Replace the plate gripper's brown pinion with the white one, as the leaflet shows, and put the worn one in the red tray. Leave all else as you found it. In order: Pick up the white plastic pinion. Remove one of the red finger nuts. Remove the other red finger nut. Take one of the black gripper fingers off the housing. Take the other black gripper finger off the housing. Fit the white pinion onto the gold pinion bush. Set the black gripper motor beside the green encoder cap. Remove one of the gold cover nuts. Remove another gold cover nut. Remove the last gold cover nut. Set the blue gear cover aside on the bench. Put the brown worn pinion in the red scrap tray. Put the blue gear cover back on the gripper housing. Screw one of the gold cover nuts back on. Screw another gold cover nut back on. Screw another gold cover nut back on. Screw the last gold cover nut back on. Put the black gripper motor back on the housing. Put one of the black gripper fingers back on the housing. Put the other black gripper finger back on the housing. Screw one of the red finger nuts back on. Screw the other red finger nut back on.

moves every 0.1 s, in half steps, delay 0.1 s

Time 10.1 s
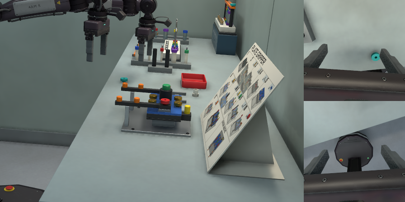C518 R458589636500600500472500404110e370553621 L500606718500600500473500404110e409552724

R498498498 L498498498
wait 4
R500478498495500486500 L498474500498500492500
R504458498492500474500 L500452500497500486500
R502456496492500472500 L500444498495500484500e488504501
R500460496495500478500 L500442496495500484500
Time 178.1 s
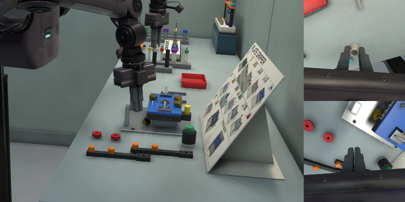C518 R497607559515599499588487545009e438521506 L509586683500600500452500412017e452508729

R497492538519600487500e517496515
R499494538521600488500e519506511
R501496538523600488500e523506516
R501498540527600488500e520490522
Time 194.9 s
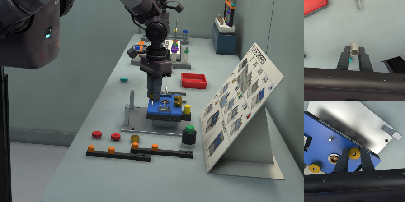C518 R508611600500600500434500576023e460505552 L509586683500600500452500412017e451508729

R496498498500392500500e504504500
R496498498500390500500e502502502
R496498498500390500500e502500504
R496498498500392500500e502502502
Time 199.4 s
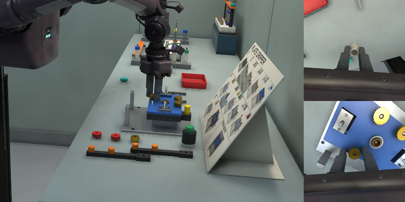C518 R508611600500600500555500416033e465518544 L509586683500600500452500412017e451508729

hold
hold
R496500498500492500500
R496500498500452498500e497484512
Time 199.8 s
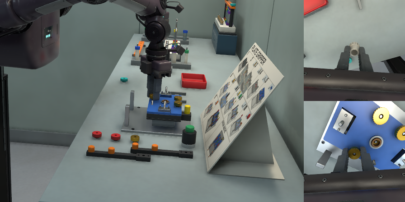C518 R508611600500600501555501416024e465519543 L509586683500600500452500412017e451508729

R496500498500412498500
R496500498500394500500
R496500498498392500500e494474522
R496500498498392498500
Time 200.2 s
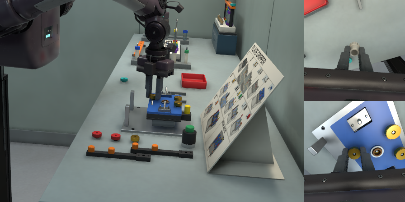C518 R508611600500600501591500458024e463514545 L509586683500600500452500412017e451508729

R496500498500390498500e490472523
R496498498500390500500
R496498498500392498500
R496498498500392498500
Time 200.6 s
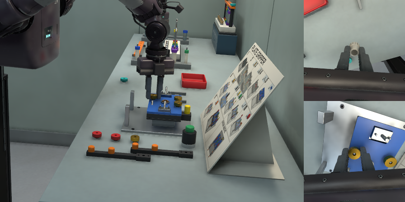C518 R508611600500600500592500539024e461508549 L509586683500600500452500412017e451508729

R496498498500390498500e497490516
R496498498500390498500e502500506
R496498498500392500500e504506500
R496498498500392500500e504504502
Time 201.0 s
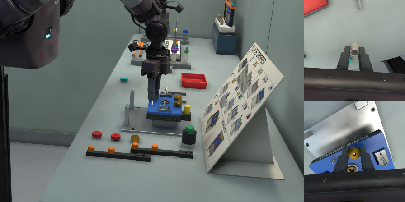C518 R508611600500600500532500595024e459505552 L509586683500600500452500412017e451508729

R496498498500392500500e504504502
R496498498500392500500e504504502
R496498498500390500500e502502504
R496498498500390500500e502500504
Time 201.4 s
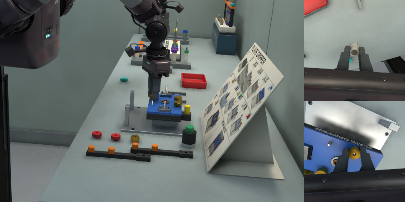C518 R508611600500600500452500588024e460505551 L509586683500600500452500412017e451508729

R496498498500392500500e502502504
R496498498500392500500e502502504
R496498498500392500500e502502504
R496498498500390500500e504504500
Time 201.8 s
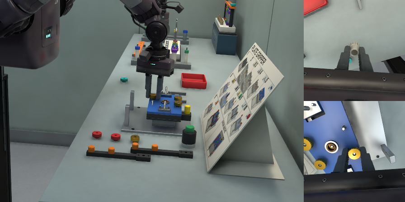C518 R508611600500600500403500523024e459505552 L509586683500600500452500412017e451508729

R496498498500390500500
R496498498500392500500e500498506
R496498498500400500500
R496498498500438500500
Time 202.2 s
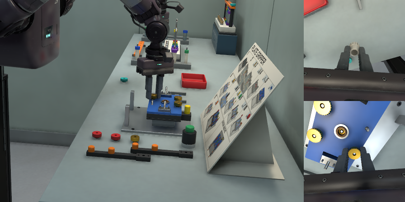C518 R508611600500600500418500443024e459504552 L509586683500600500452500412017e451508729

R496498498500478500500
hold
hold
R496498498500500500514
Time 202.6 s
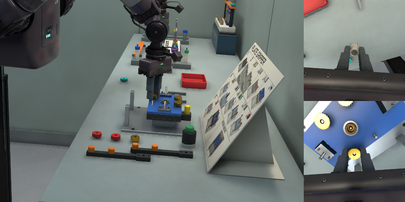C518 R508611600500600500437500423024e458503554 L509586683500600500452500412017e451508729

R496498498500500500509
hold
hold
R500498500502510500500
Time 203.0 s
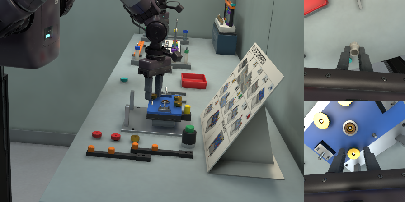C518 R508611600500600500437500422038e458503554 L509586683500600500452500412017e451508729

R500498500502548500500
R498500498500588500500
R498500498500606500505
R498500498500608500500
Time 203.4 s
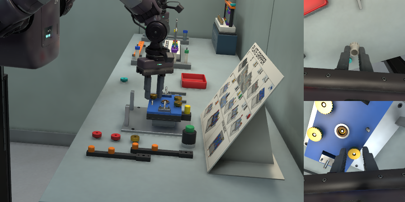C518 R508611600500600500409500458033e460505551 L509586683500600500452500412017e451508729

R498498498500608500500
R496498500500608500500
R496498500500608500500
R498500498500608500500
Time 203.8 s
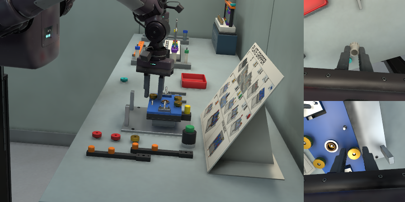C518 R508611600500600501408500539033e462512546 L509586683500600500452500412017e451508729

R498500498500610500500
R498498498500610500500e508520497
R498498500500608500500
R496498500500608500500e504508500
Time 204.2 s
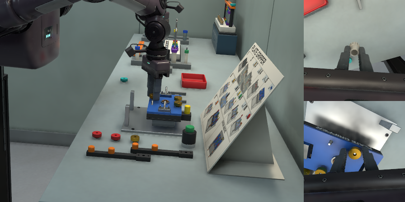C518 R508611600500600501468500595033e464517543 L509586683500600500452500412017e451508729

R496500498500608500500e504504504
R498500498500608500500e502500506
R498500498500610500500e501498508
R496498500500608500500e504504506
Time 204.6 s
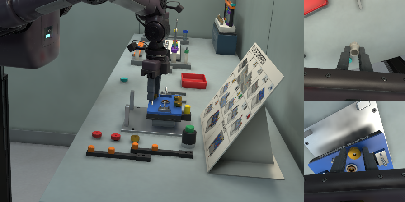C518 R508611600500600500548500588033e465519543 L509586683500600500452500412017e451508729

R496498500500608500500e502502504
R498500498500610500500e502502504
R498498498500608500500e504504504
R496498498500608500500e504504502
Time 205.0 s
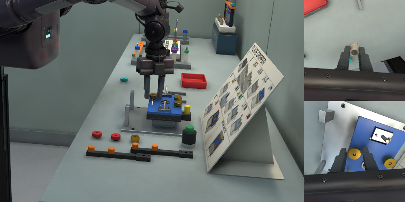C518 R508611600500600500597500523033e465518543 L509586683500600500452500412017e451508729

R496500498500610500500e500496504
R498500498502610500500e502502504
R498498500502608500500e502502504
R498498498500600500500
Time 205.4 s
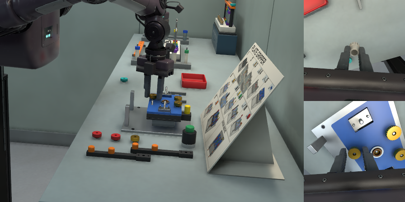C518 R508611600500600500582500443033e465518543 L509586683500600500452500412017e451508729

R496498498500562500500e504508502
R496500498500522500500
hold
hold
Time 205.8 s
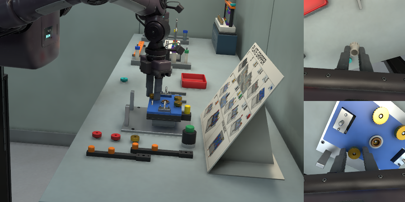C518 R508611600500600500555500416033e465519543 L509586683500600500452500412017e451508729

R498498500500500500467
hold
hold
hold
hold
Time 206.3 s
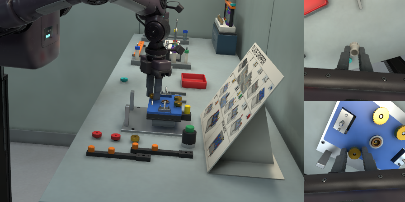C518 R508611600500600500555500416024e465519543 L509586683500600500452500412017e451508729

hold
R496498498502492500500
R496498498502452500500
R496498498500412500500
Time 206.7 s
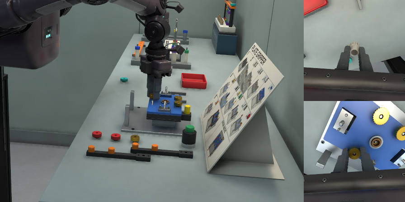C518 R508611600500600500557500418024e465519543 L509586683500600500452500412017e451508729

R498498498500396500500e495474518
R498498498500392500500
R498498498500390500500
R498498498500390500500e492474521
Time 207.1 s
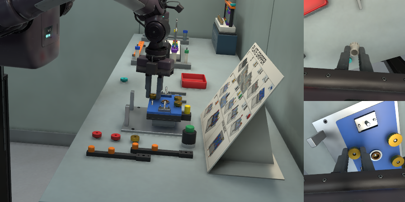C518 R508611600500600500598500478024e463514545 L509586683500600500452500412017e451508729

R498498498500392500500
R498498498500392500500
R498498498500392500500e490474525
R496498498500392500500
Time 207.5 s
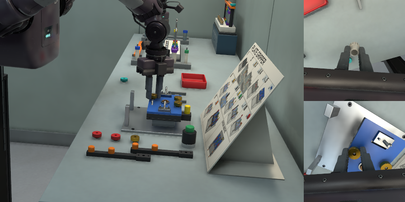C518 R508611600500600500582500558024e461508549 L509586683500600500452500412017e451508729

R496498498500390498500e495488514
R496498498500390498500e502502502
R496498498500392498500e504508498
R496498498500392500500
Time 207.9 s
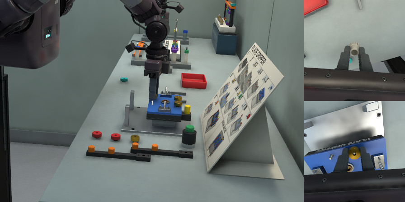C518 R508611600500600500512500599024e459505552 L509586683500600500452500412017e451508729

R496498498500392500500e502502504
R496498498500390500500e506508498
R496498498500390500500e504504502
R496498498500392500500e504502504
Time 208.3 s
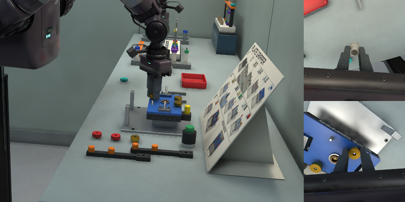C518 R508611600500600500435500576024e459505552 L509586683500600500452500412017e451508729

R498498498500392500500e504502504
R498498498500392500500e502502504
R498498498500392500500e502502504
R498498498500390500500e504506500
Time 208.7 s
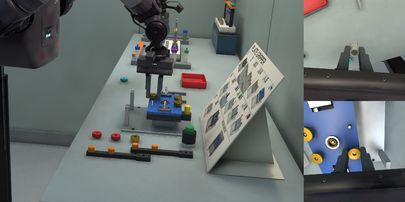C518 R508611600500600500400500503024e459504552 L509586683500600500452500412017e451508729

R498498498500390500500
R498498498500398500500
R498498498500438500500
R498498498500478500500
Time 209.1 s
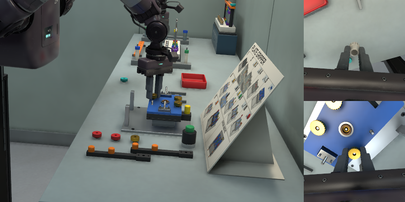C518 R508611600500600500430500429024e458503554 L509586683500600500452500412017e451508729

hold
hold
R498498498500502500515
R498498498500502500510
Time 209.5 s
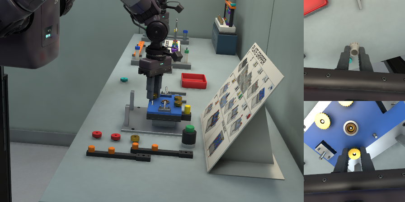C518 R508611600500600500437500422024e458502554 L509586683500600500452500412017e452508729

hold
hold
hold
hold
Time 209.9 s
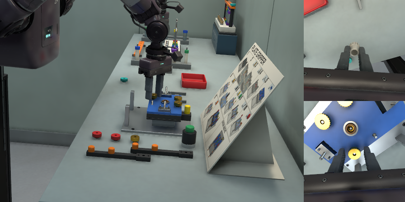C518 R508611600500600500436500423037e458502554 L509586683500600500452500412017e452508729

R496498500500508500500
R496498500500546500500
R498500498500586500500
R498500498500604500500
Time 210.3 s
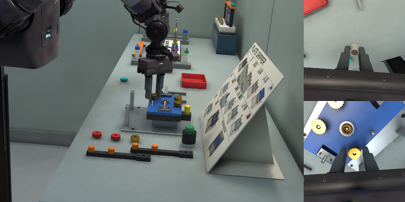C518 R508610600500600500420500441034e459503553 L509586683500600500452500412017e451508729

R498500498500608500500
R496498498500610500500
R496498500500610500500
R496500500500608500500
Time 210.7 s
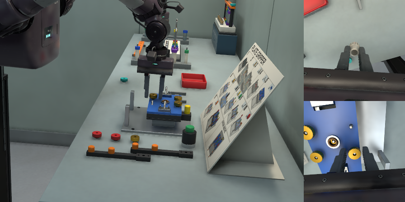C518 R508611600500600500402500520034e462509548 L509586683500600500452500412017e451508729

R498500498500608500500
R498498498500608500500
R498498498500608500500e508522495
R496500498500610500500
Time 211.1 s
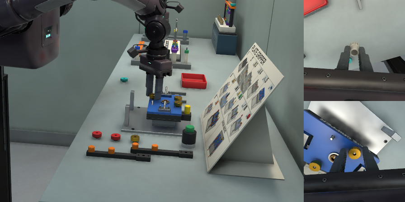C518 R508611600500600501448499586034e464516544 L509586683500600500452500412017e451508729

R496500500498610500500e506510502
R498498500500608500500
R498498500500608500500e502500504
R496500498500608500500e500496506
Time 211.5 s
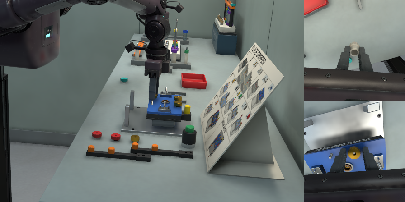C518 R508611600500600501529500596034e465519543 L509586683500600500452500412017e451508729

R498498498500608500500e500496506
R496500498500608500500e504504504
R498498498500608500500e502502502
R498498498500610500500e504506504
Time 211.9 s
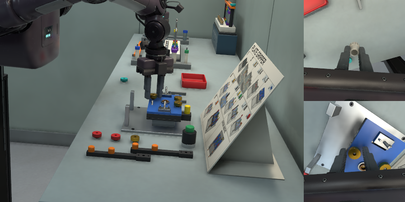C518 R508611600500600500590500543034e465518543 L509586683500600500452500412017e451508729

R498500498500610500500e502504502
R496500500500608500500e502498506
R496498500500608500500e502500504
R498498498500610500500e502502504
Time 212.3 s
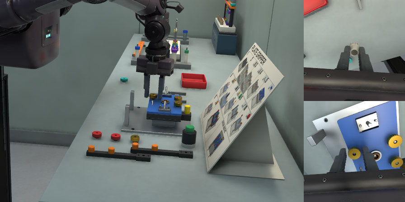C518 R508611600500600500593500462034e465518543 L509586683500600500452500412017e451508729

R498500498502602500500e502502502
R498498498502562500500
R496498498500522500500
hold
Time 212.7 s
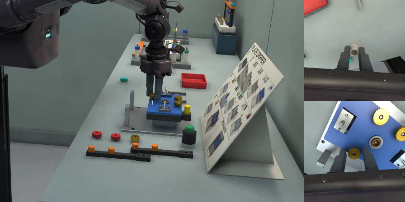C518 R508611600500600500555500417034e465518543 L509586683500600500452500412017e452508729

hold
R498498500500498500467
hold
R498500498
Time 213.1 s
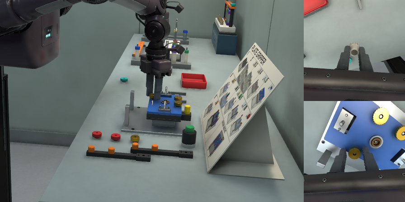C518 R508611600500600500555500417034e465518543 L509586683500600500452500412017e452508729

hold
hold
hold
R496498498500492500500
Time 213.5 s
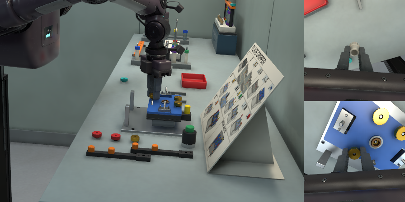C518 R508611600500600500555500417024e465518543 L509586683500600500452500412017e452508729

R496498498500454500500
R496500498500414500500e495480514
R496500498500394500500
R496500498500392500500
